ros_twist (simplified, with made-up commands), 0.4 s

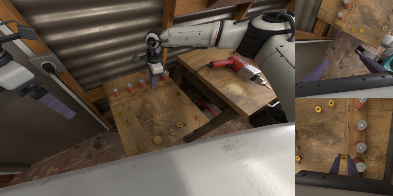R 527 -127 842, 0 0 -100, 100 9 0, 24. L 370 250 989, 0 0 -100, -64 -77 0, 128. Base. Head -12 55. Camera 141 -15 1275, 56 -12 -82, -21 -98 0

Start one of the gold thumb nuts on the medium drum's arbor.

right_twist: {linear: {x: 0.040, y: 0.035, z: 0.032}, angular: {x: 0.00, y: 0.00, z: 0.69}}
right_gripper: {position: 0.014}
left_twist: {linear: {x: 0.000, y: 0.000, z: 0.000}, angular: {x: 0.00, y: 0.00, z: 0.00}}
left_gripper: {position: 0.128}
cmd_vel: {linear: {x: 0.000, y: 0.000}, angular: {z: 0.000}}
head: {pan: 0.00, tilt: 0.00}
